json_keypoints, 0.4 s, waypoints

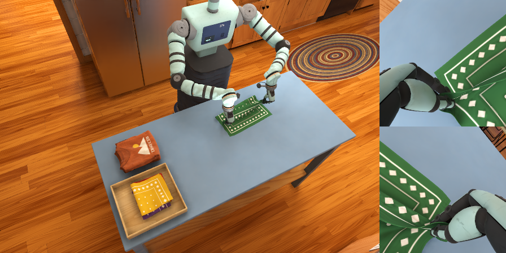R 546 -136 898, -40 2 -92, 92 -5 -40, 0, tips 13 35 105, 20 41 105, 5 41 106. L 512 151 898, -38 -11 -92, -88 -26 40, 0, tips 14 -37 105, 20 -44 106, 4 -37 105. Base. Camera 1230 -733 2098, -50 26 -82, 42 91 3
{"right": {"points": [593.7, -138.3, 1008.0, 536.9, -135.2, 901.8, 555.2, -136.2, 893.9], "thumb": [13.1, 34.7, 104.8], "index": [20.0, 41.0, 105.2], "middle": [4.9, 40.5, 106.4]}, "left": {"points": [557.6, 164.9, 1008.4, 503.3, 148.6, 902.2, 520.8, 153.9, 894.3], "thumb": [14.4, -36.7, 105.3], "index": [19.6, -44.2, 106.1], "middle": [3.6, -37.4, 105.0]}, "base": [0.0, 0.0, 0.000]}

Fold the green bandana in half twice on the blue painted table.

{"right": {"points": [614.2, -136.8, 993.3, 553.8, -132.9, 889.1, 571.9, -134.2, 880.6], "thumb": [14.3, 53.2, 97.1], "index": [16.2, 29.9, 100.2], "middle": [4.3, 32.4, 101.9]}, "left": {"points": [577.4, 168.6, 993.3, 519.9, 150.0, 889.1, 537.4, 155.6, 880.4], "thumb": [14.9, -55.9, 97.3], "index": [16.4, -29.3, 99.8], "middle": [3.6, -33.0, 102.3]}, "base": [0.1, 0.0, 0.000]}
